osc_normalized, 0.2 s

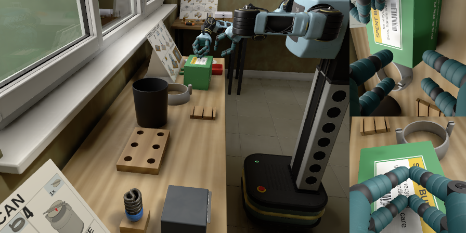R 538 -150 922, 18 83 -53, 98 -21 0, 0, tips 19 -5 130, 19 8 131, -19 6 130, -19 -7 130. L 428 -79 968, 57 -5 -82, -82 6 -57, 31, tips 18 23 131, 19 -23 131, -19 -23 131, -19 24 131. Base. Camera 446 1293 1373, 13 -85 -51, -99 -15 0

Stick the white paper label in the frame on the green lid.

[-0.002, 0.053, -0.030, -0.036, 0.018, -0.001, 1.00, 0.000, 0.000, 0.000, 0.000, 0.000, 0.000, 0.000, 0.000, 0.000, 0.000, 0.000, 0.000, 0.000, 0.000, 0.000, 0.000, 0.000, 0.000, 0.45, 0.000, 0.000, 0.000, 0.000, 0.000, 0.000, 0.000, 0.000, 0.000, 0.000, 0.000, 0.000, 0.000, 0.000, 0.000]
